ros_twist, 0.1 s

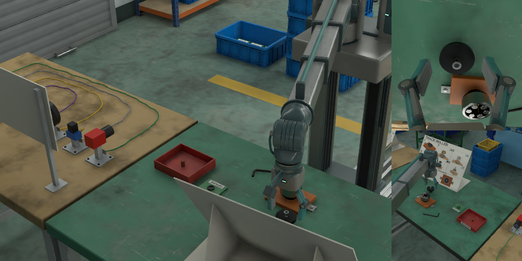R 910 345 54, 0 0 -100, 14 -99 0, 72. Base. Camera 1977 998 1077, -63 -56 -53, -64 76 -4

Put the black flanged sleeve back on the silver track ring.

twist: {linear: {x: 0.001, y: 0.001, z: -0.027}, angular: {x: 0.00, y: 0.00, z: 0.00}}
gripper: {position: 0.072}
cmd_vel: {linear: {x: 0.000, y: 0.000}, angular: {z: 0.00}}
